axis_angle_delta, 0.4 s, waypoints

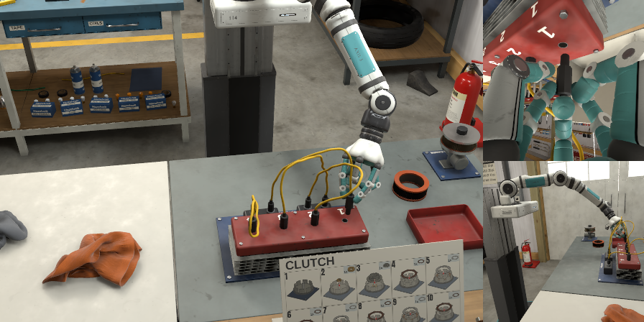R 824 184 194, 53 -40 -75, 84 11 53, 30, tips 0 -31 147, 26 -8 108, 10 14 152, 12 -17 93, -15 -6 152. Base. Camera 1893 -260 1164, -79 11 -61, 14 99 0

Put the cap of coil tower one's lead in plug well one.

position: 0.3 -0.5 -0.6; rotation: 0.28 0.82 0.50 5.0; gripper: 1.5; thumb: 0.0 -0.1 0.1; index: 0.0 0.0 0.0; middle: -1.1 -1.0 -0.7; ring: 0.0 0.0 0.0; little: 1.3 0.8 -0.6
base: 0.0 0.0 0.0
